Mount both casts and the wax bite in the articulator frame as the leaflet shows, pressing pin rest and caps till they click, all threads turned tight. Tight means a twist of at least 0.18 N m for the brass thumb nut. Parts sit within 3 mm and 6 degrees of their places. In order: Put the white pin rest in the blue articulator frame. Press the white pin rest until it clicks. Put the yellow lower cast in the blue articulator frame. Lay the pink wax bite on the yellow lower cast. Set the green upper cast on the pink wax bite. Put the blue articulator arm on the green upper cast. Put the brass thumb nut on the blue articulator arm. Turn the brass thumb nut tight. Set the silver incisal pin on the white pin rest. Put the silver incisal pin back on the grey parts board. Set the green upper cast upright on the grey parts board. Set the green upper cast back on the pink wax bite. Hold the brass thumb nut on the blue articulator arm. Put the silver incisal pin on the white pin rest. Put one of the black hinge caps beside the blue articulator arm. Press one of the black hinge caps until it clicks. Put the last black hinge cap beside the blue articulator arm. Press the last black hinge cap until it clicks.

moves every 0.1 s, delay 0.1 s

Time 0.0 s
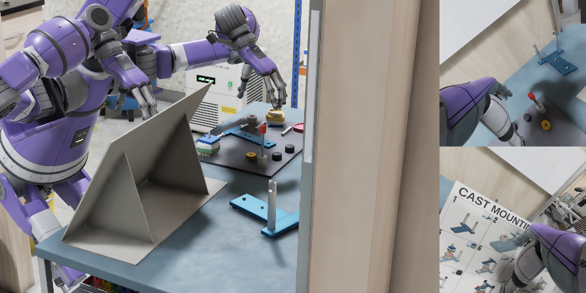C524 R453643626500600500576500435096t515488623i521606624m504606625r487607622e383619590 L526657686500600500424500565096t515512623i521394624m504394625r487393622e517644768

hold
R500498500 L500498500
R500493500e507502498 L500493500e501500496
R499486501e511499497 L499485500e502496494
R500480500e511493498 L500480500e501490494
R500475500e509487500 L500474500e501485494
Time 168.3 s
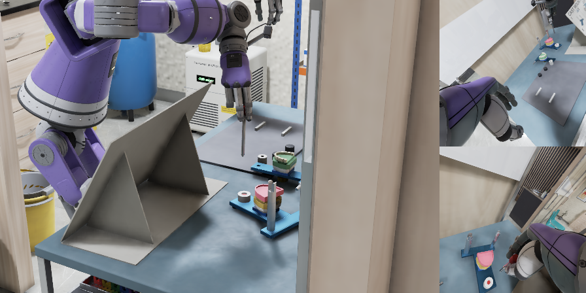C524 R514642622510599495493496400009t515535624i523559625m506559625r490540566e447584613 L538626780500600500443500582039t515480624i524427625m507426626r490459566e477609847

R499505498502501497500e494499498
R499508498e496501498
R500509500e499502499
R500515500e501504499
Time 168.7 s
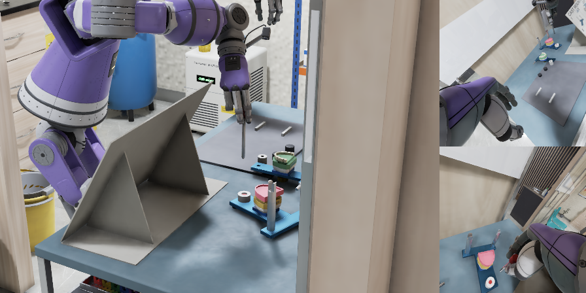C524 R514645622513599497492498400009t515535624i523559625m506559625r490540566e445585613 L538626780500600500443500582039t515480624i524427625m507426626r490459566e477609847

R500519500
R500523500
R499528500
R500529500
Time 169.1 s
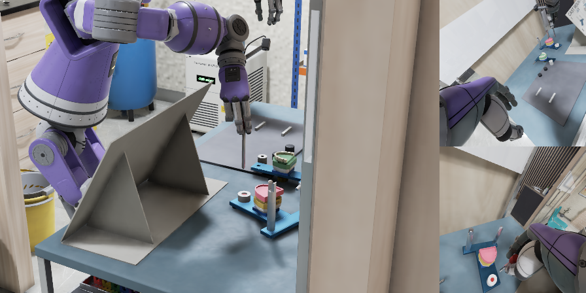C524 R514653622512599497492498400009t515535624i523559625m506559625r490540566e447588613 L538626780500600500443500582039t515480624i524427625m507426626r490459566e477609847

R500529500
R500523500
R500517500
R500513500
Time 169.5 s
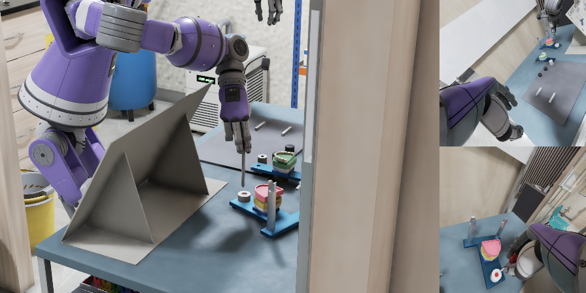C524 R514663622513599497492498400009t515535624i523559625m506559625r490540566e449591613 L538626780500600500443500582039t515480624i524427625m507426626r490459566e477609847

R500511500e499509498
R500506500
hold
hold
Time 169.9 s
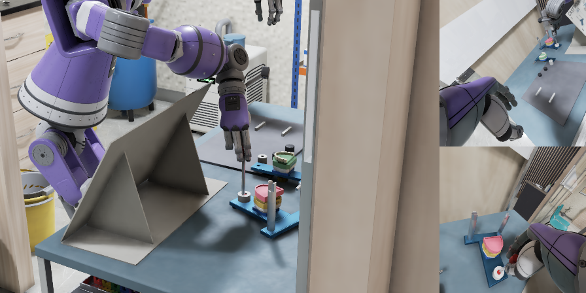C524 R514667622513599497492498400009t515535624i523559625m506559625r490540566e450594613 L538626780500600500443500582039t515480624i524427625m507426626r490459566e477609847

hold
R500499500
R500498500
R499498500499500498500
R499499501499500496500
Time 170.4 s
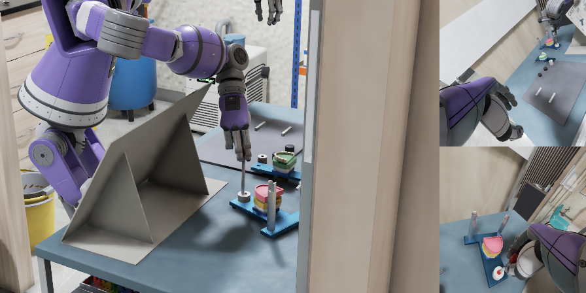C524 R514667622513599497492498400009t515535624i523559625m506559625r490540566e449594613 L538626780500600500443500582039t515480624i524427625m507426626r490459566e477609847

R499501501499500497500
R500503500
hold
hold
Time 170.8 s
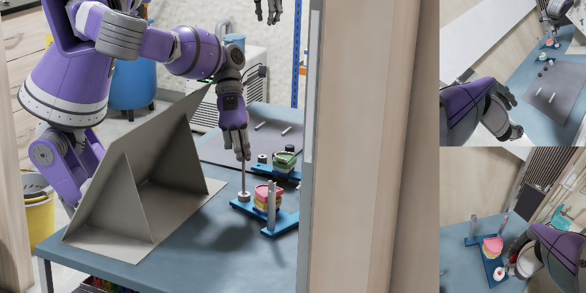C524 R514667622516599496492497400009t515535624i523559625m506559625r490540566e449594612 L538626780500600500443500582039t515480624i524427625m507426626r490459566e477609847

hold
R500498500
R500497500499500500500
R500498501497500499500
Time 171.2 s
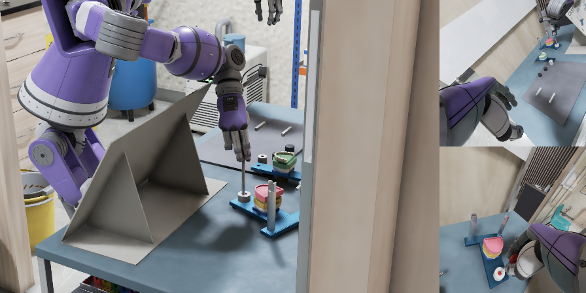C524 R514667622516599495492497400009t515535624i523559625m506559625r490540566e449594612 L538626780500600500443500582039t515480624i524427625m507426626r490459566e477609847

R500500502495499497500
R499503501
R499504500
hold
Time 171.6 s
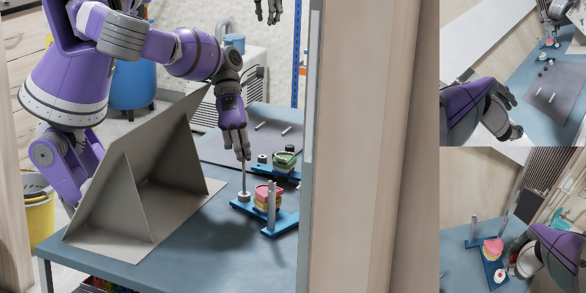C524 R514667622519598491493492401009t515535624i523559625m506559625r490540566e449595613 L538626780500600500443500582039t515480624i524427625m507426626r490459566e477609847

hold
hold
hold
R501496495505500501500
R502492489511500502500
